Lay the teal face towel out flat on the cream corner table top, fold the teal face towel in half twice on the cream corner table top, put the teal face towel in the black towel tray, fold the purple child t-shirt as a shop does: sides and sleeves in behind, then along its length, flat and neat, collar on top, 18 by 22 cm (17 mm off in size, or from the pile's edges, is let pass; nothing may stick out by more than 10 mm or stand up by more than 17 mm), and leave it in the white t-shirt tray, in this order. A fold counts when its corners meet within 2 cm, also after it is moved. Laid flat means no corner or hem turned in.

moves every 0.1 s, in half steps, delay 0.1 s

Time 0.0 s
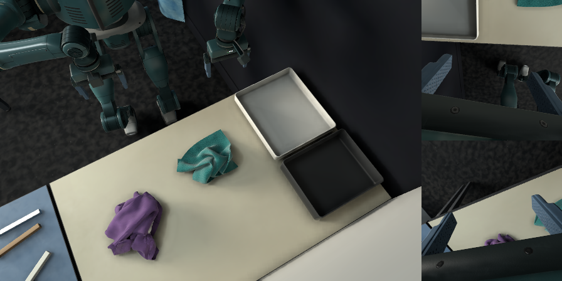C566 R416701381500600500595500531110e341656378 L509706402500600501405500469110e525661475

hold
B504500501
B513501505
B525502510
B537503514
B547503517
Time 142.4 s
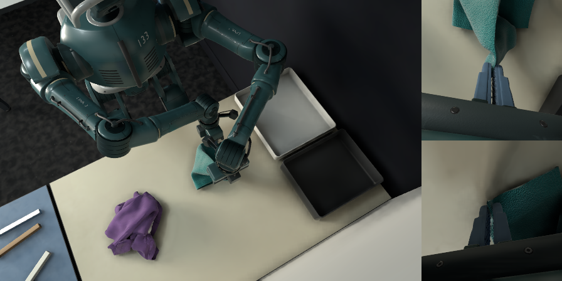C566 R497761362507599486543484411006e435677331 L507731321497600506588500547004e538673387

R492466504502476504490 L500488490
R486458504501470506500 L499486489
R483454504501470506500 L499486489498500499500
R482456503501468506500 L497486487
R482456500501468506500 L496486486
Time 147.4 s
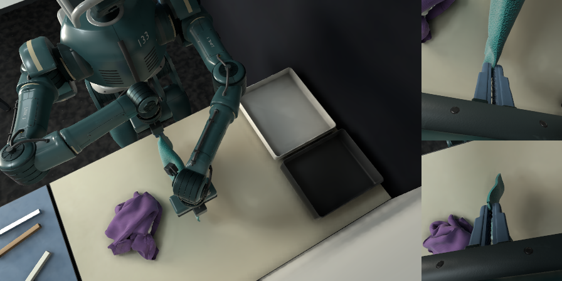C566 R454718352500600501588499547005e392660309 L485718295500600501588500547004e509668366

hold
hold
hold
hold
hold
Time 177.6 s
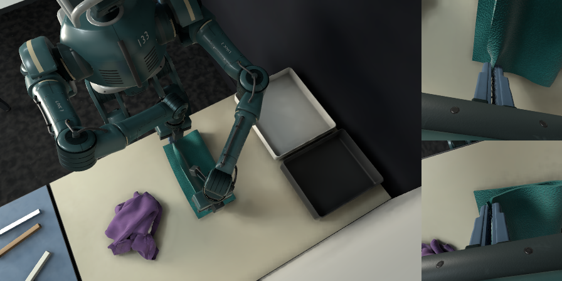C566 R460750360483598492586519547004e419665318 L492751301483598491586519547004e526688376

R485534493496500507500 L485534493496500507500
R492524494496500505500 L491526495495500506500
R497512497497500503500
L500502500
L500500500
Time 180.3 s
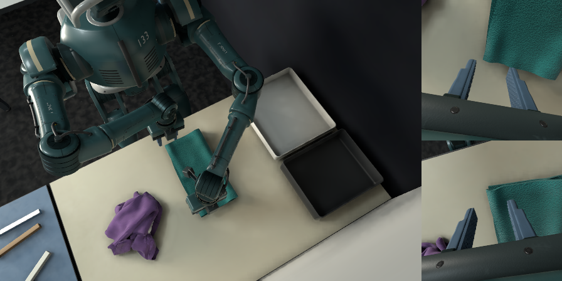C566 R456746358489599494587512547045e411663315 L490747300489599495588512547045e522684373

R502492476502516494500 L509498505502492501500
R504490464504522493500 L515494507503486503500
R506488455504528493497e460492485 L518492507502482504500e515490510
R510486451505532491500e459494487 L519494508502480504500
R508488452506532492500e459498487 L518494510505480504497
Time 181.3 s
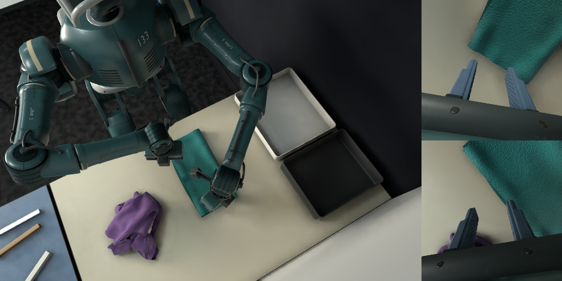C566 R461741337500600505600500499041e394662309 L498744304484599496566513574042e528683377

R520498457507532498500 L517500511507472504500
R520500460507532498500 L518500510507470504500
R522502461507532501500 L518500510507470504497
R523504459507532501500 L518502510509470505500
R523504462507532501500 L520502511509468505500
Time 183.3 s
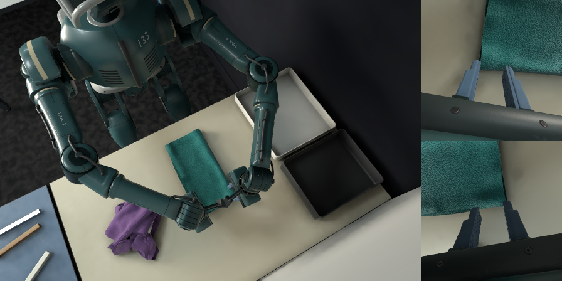C566 R487750299507596526549519415033e415681314 L513751312474596508457481589033e533686382

hold
L500500500500500500500
hold
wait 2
R497508500498500499500 L499510502498500499500
R496520502496502499500 L497520500497500497500
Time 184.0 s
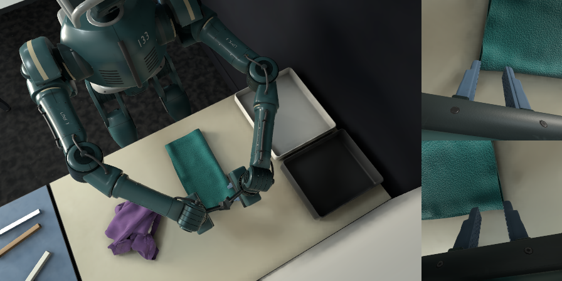C566 R488750299508596526548519414033e417683316 L513751312474596508455481587033e533686382

R496532505493502499500 L497530500495500496500
R497536503491500498500e491504495 L494536501494500495500
R496532502494500498500e493502496 L496534499494500495500
R496522502496500499500 L496524499
R499512502 L498512499498500499500
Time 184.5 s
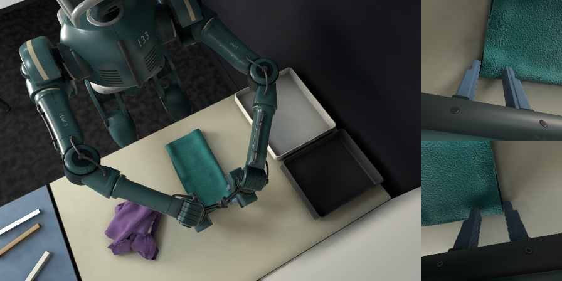C566 R487758299509597520548513413033e414684314 L512759313478597503455487588033e534689384

R502504501498500499500 L500504500
hold
hold
hold
R500502500 L500500500501500498500
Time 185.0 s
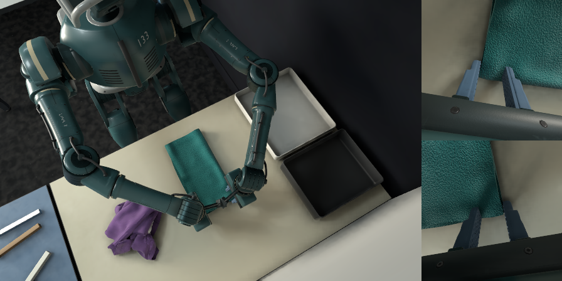C566 R487760300510598519548512413033e414684314 L512761313478598503455488588033e534690384

L498502499
R500504500
R500504500 L499504502500498500500
R500504500 L499506502
R500504500 L500506500
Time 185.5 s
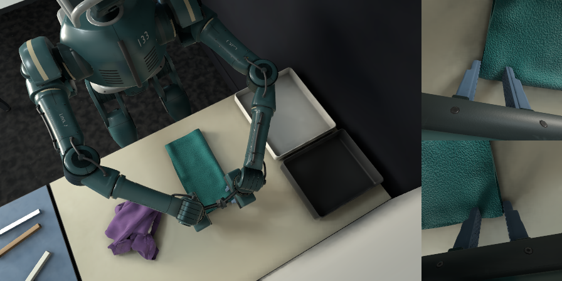C566 R487760300510598519548512413033e414684314 L512761313479598503454488588033e534690383

R502504501
R502504501500500500494 L499506502500500500494
R499504502
R497504503497500500490 L497504503498500499494
R497502503488502495500 L498502506489500494500
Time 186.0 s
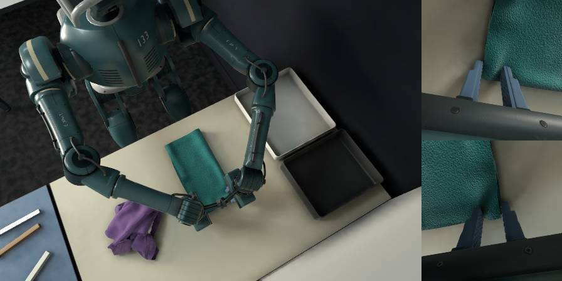C566 R487761300510598518548512413024e414685314 L512761313479598502454488588024e534690384

R497502503478502489497 L498502506479498488497
R498502506473502486500 L498502506473498486500
R499502504473502486495 L496502505473498486495
R499504504477502487500 L496504505476498488500
R497506503483502489495 L497506503481498492494
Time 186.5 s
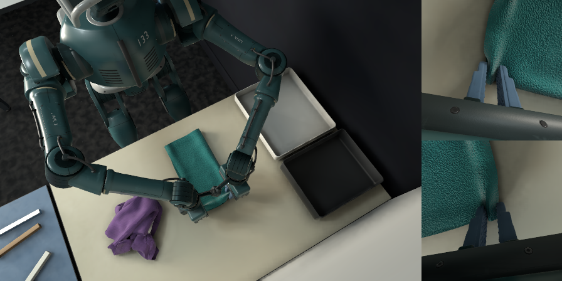C566 R486760301519598499546490412016e407677311 L511761314490598484453510587016e541688391

R498506506 L497508503
R496508505498500499494 L499508504498500499494
R496508505502500501494 L498508506504500501495
R497508503505500504500 L498508506507500504500
R497508503
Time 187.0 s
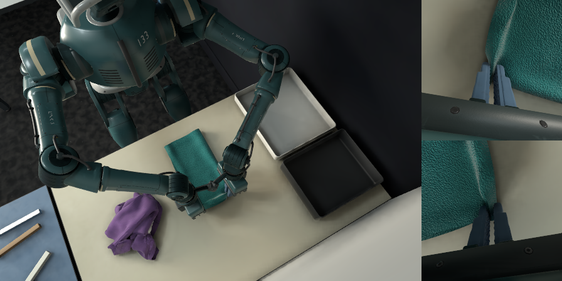C566 R486760302524597492545482412008e405674310 L510761315493597477452517586008e543688394

R497506503
hold
L500506503
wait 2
R496494505504500501500 L501494506504500501500
R494480508507500504500 L498482509507500504500
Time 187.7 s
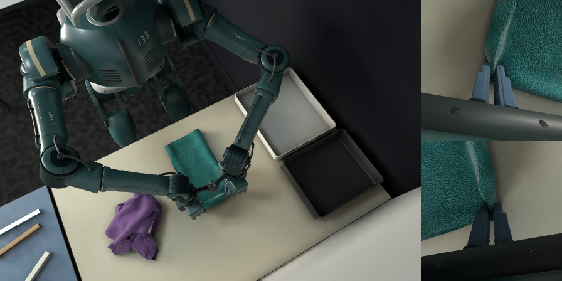C566 R486760302523597494545484412008e405674310 L510761315493597478452516586008e543688394

R491464511509500505500 L494464513509500505500
R490452515509498505500 L493450518509502505500
R489448520509498505500 L491448524509502505500
R485450524507500504500 L488452527507500504500
R483454527506500502500 L486454530506500502500
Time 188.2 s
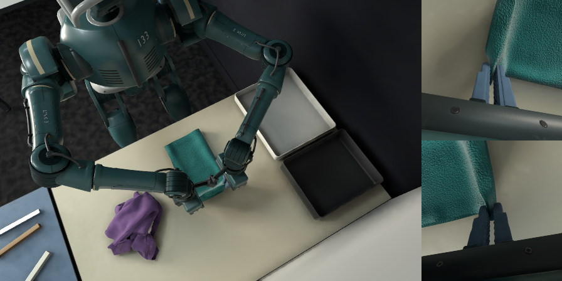C566 R483749307519598502546493412008e402670310 L508750320488598486453507588007e544683395

R482458532505500504500 L483458533506500502500
R480462533503500503500 L482462534
R479464537e488484498 L481466539e512476520
R477468541502500501500e482468503 L478470542502500501500e511476522
R477472543 L479474545
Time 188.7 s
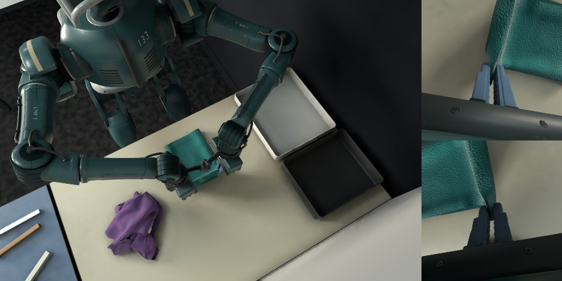C566 R478738317517598505547497412008e397663309 L503739329487598488452504588007e547678400

R476478545 L476478548
R474482544 L476482545
R478488536 L481488536
R486492527 L486492527
R493496512 L493498515
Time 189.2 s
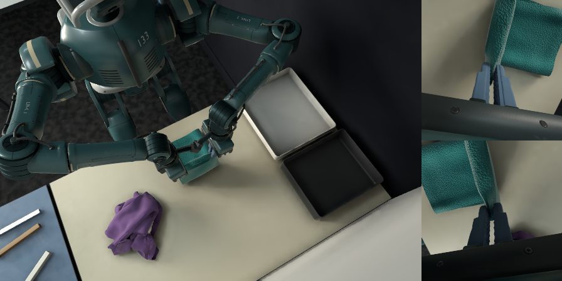C566 R472732328517598506547497412008e392655310 L497733341486598488452503588007e550675407

R497498503
hold
hold
hold
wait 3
R495502509 L496500507
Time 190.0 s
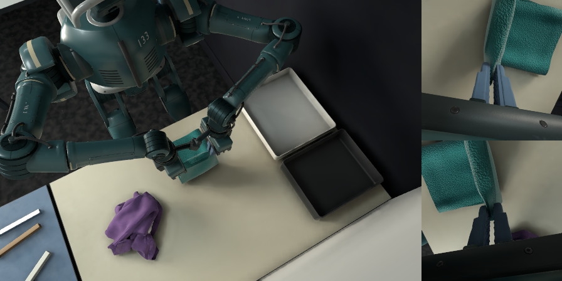C566 R471732329517598506547497412008e392655310 L496733342486598489452503588007e550675407

R492504519498500499500 L490502518500500497500
R487506528496500499500 L486506527498500496500
R483510536494500498500 L483510533497500497500
R481516539494500498500 L481512536496500499500
R481518539494500498500 L481516536494500498500
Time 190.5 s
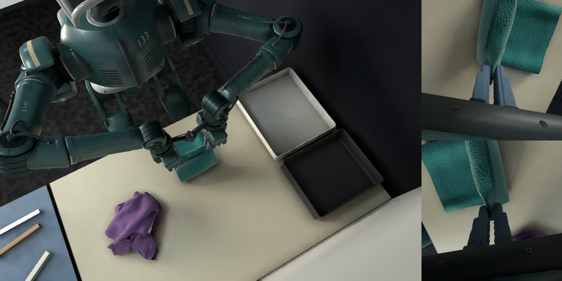C566 R468734336518598503547494412008e392653311 L493735348488598487452506588007e551675409

R483520536495500496500e509486508 L480520533495500496500
R483524533495500496500 L483522533497500497500
R483528530494500498500 L484526531496500499500e504506511
R484530528494500498500 L484530528494500498500
R487532528495502496500 L486532527495500496500
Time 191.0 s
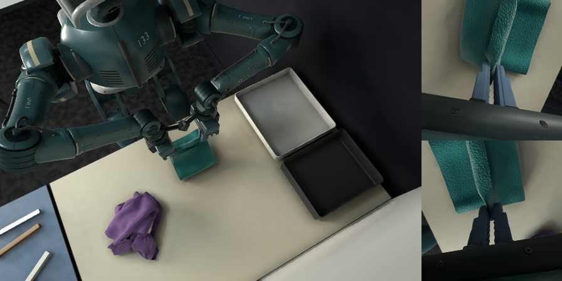C566 R463741345521598497546488412008e394650313 L488741357490598482453511587007e552677413

R487534525495502496500 L486534527495500496500
R488534524494500498500 L487536525494500498500
R488536524494500498500 L488538524494500498500
R488538521493500496500 L489538522493498496500
R489538520493500496500 L489536520493498496500
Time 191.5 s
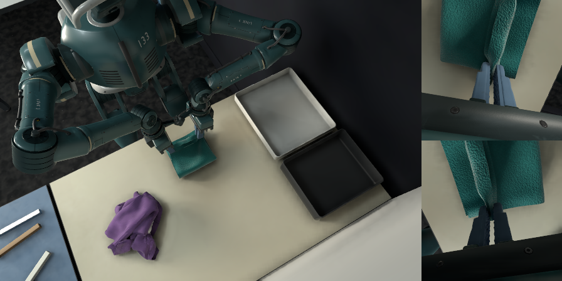C566 R459750352524597492545482413008e401654313 L484751364494597477453518586007e552683413

R491532514 L491530514
R495522509497500497500e517516501 L495522509497500497500
R499512504 L497512503
hold
L500502500
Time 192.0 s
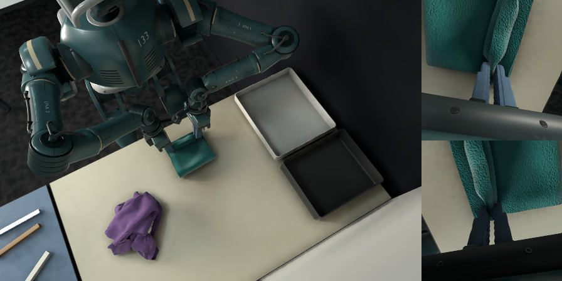C566 R458757355526596488545478413008e406659313 L483757367496596473453522585007e552688413

hold
R500500500500502500510 L500500500500500500511
R499498502 L500498500499500502500
R497496503500502500518 L499498502499500502522
R496494505502500501500 L498496506502500501500
R496492507504500501521 L495494509503500503521
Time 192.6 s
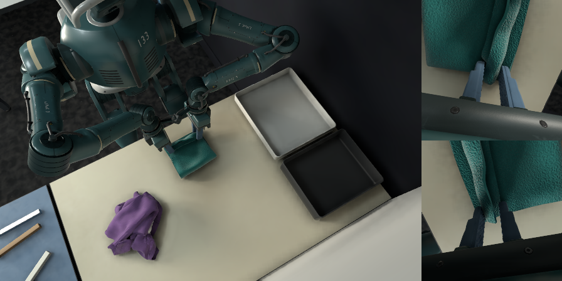C566 R458756355525596488543478413026e406659313 L482757367495596472453522585027e552688413

R494492511506500502500 L494492511505500504500
R493490512507498504512 L494490513507502504511
R494482511509498505500 L494482511509502505500
R498472506512500507500 L498472506511502506500
R501462498514500509500 L501462498515500507500
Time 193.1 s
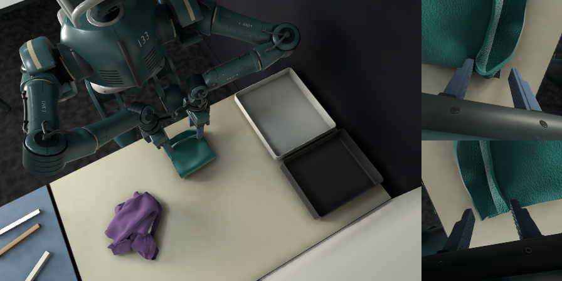C566 R456753358523597494545484412052e404657313 L481754370492597478453516587052e552686414

R502456494515498507500e469470500 L502456494515500507500
R501470496 L501470496509502505500
R501490498 L501490498
hold
hold
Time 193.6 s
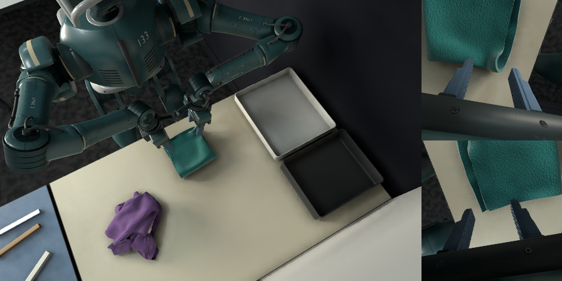C566 R456745357518598503546494411052e398652313 L481746370487598487453505588052e553680415

R491492495500496503500 L499502502503500497491
R479484488498490506500 L500506503505500497475
R465474479495486506500 L501508506509500495500
R459470474496484507500 L502510507511500493476
R455468470496484507500 L501512506509500492500
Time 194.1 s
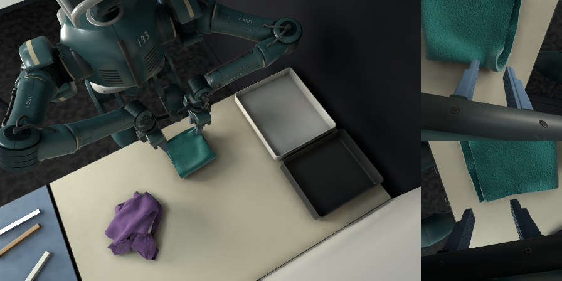C566 R452742355515599502552494415052e393649313 L481747370489599491453503588032e552680412

R453470469495484509500 L501512506508498494492
R451474468495486509500 L501512506505498494500
R451476468498488509500 L500512503504500495500
R451478465499488507500e435490506 L499510502504500495500
R452478463499490507500 L500510503502500494500
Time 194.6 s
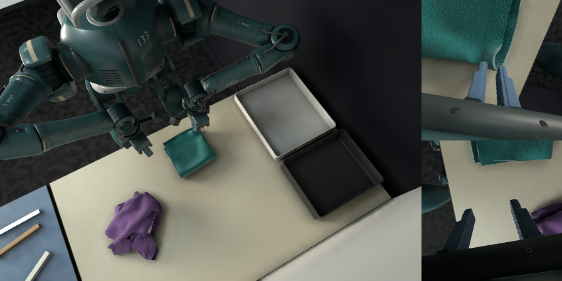C566 R439734346507600501564496423052e376645313 L482750372495600498453500588015e550681407

R452478463499492507500 L500512503501500496500
R452480463499492507500 L499512502503500497497e493500486
R454482462498490506500 L499512502503500497500e496500489
R454484462498490506500 L499510502e498500493
R452484463499490504500 L500510503501500498500e497504495
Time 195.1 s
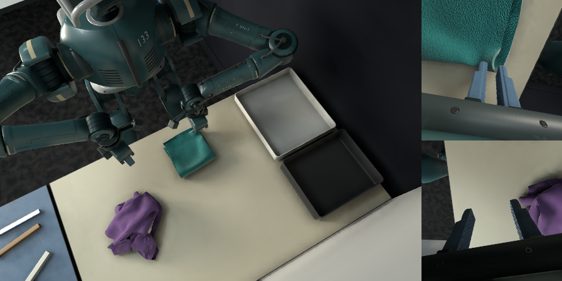C566 R426728336502600501571499429052e358645315 L481753372499600500453500588015e548682404

R451484462500490503500 L499510502
R451486462499490502500 L499512502500500500506
R452488463499490502500 L499512502
R452486463500488500500e437544520 L500510500
R451488462500488500500 L499512502
